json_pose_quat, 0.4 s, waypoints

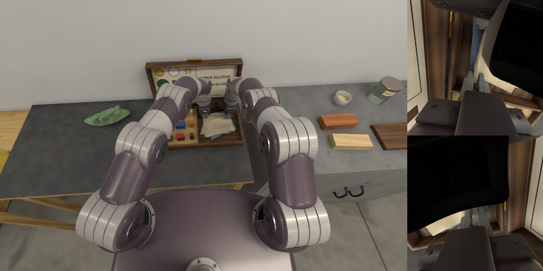R 590 -119 34, 9 4 -100, 99 7 9, 18. L 588 -7 33, 9 -5 -99, -99 -8 -9, 14. Base. Head 0 60. Camera 11 -1 833, 49 0 -87, 0 -100 0
{"right": {"position": [0.590, -0.119, 0.034], "rotation": [0.017, 0.681, 0.731, 0.045], "gripper": 0.018}, "left": {"position": [0.588, -0.007, 0.033], "rotation": [0.013, -0.735, 0.676, -0.052], "gripper": 0.014}, "base": [0.000, 0.000, 0.000], "head": [-0.001, 1.051]}

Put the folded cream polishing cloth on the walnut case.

{"right": {"position": [0.582, -0.118, 0.036], "rotation": [0.019, 0.680, 0.731, 0.045], "gripper": 0.034}, "left": {"position": [0.594, -0.006, 0.034], "rotation": [0.016, -0.734, 0.677, -0.053], "gripper": 0.039}}
